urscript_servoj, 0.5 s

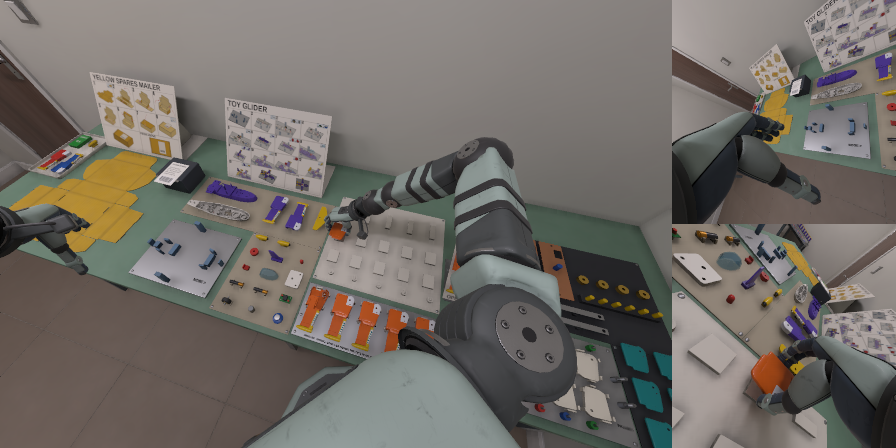R joints 96 51 32 88 -3 -4 -85, 517 -293 50, 1 3 -100, 81 59 3, 49, tips 13 7 105, 20 68 105, 5 69 105, -8 34 52. L joints 158 28 28 113 38 -9 -16, 520 212 389, 0 0 -100, -100 0 0, 81, tips 13 10 103, 18 -89 104, 3 -89 105, -11 -90 102. Torso joints 829. Base. Head -31 54. Camera 117 -39 749, 50 -30 -81, -52 -85 0
servoj([1.6780, 0.8906, 0.5523, 1.5337, -0.0437, -0.0736, -1.4826]) # right
rq_move(99) # right
set_thumb([0.013, 0.007, 0.105]) # right
set_index([0.020, 0.068, 0.105]) # right
set_middle([0.005, 0.069, 0.105]) # right
set_ring([-0.008, 0.034, 0.052]) # right
servoj([2.7560, 0.4889, 0.4831, 1.9805, 0.6685, -0.1574, -0.2744]) # left
rq_move(0) # left
set_thumb([0.013, 0.010, 0.103]) # left
set_index([0.018, -0.089, 0.104]) # left
set_middle([0.003, -0.089, 0.105]) # left
set_ring([-0.011, -0.090, 0.102]) # left
set_torso([0.829])
set_base([0.000, 0.000, 0.0000])
set_head([-0.5486, 0.9476])

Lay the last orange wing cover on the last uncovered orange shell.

servoj([1.7231, 0.9049, 0.5102, 1.9203, -0.0624, 0.2525, -1.5301]) # right
rq_move(147) # right
set_thumb([0.013, 0.011, 0.105]) # right
set_index([0.020, 0.067, 0.105]) # right
set_middle([0.005, 0.068, 0.105]) # right
servoj([2.7554, 0.4885, 0.4832, 1.9785, 0.6685, -0.1588, -0.2751]) # left
set_base([0.000, 0.000, 0.0002])
